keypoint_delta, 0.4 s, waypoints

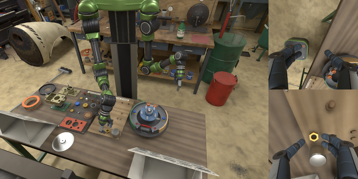R -208 952 625, 0 100 0, 49 0 87, 44, tips 0 -31 146, 12 30 147, -12 29 147. L 330 830 934, -1 100 -1, -4 -1 -100, 61, tips 0 40 145, 12 -39 147, -12 -39 147. Base. Camera 998, -1 68 73, 100 1 0

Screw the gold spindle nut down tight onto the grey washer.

R500527502508500511491501483t500509500i500492500m500491500 L500500500500500495500500504t500500500i500500500m500499500 B500500500
